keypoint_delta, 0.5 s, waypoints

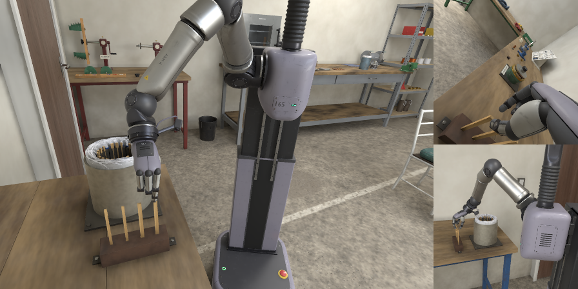R -119 338 441, 2 100 -7, 28 -7 -96, 8, tips 13 25 105, 13 54 106, 5 37 62, -8 34 55. Base. Camera 498, 2 43 90, 100 -6 0

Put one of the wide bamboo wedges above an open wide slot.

R500522500503500492498501507t500510500i502489500m500500499r500500500 B500500500
